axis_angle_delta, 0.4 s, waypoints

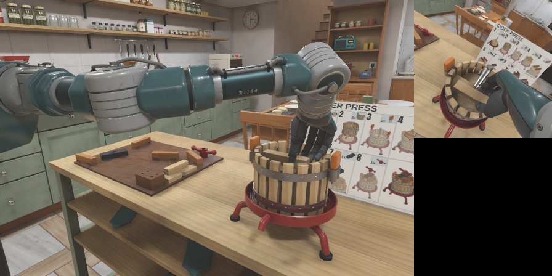R 136 -753 200, 4 23 -97, 94 -34 -4, 19, tips 15 28 124, 21 63 125, 4 63 125, -13 62 121, -27 61 109. Base. Camera -463 -725 414, 92 27 -28, 28 -96 -3

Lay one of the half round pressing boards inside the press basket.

position: 0.1 -0.1 -1.4; rotation: 0.89 -0.44 0.11 0.1; gripper: 0.5; thumb: -0.1 1.5 -0.4; index: 0.0 -1.0 -0.3; middle: 0.0 -0.4 -0.1; ring: 0.0 -0.2 -0.1; little: 0.0 0.0 0.0
base: 0.0 0.0 0.0
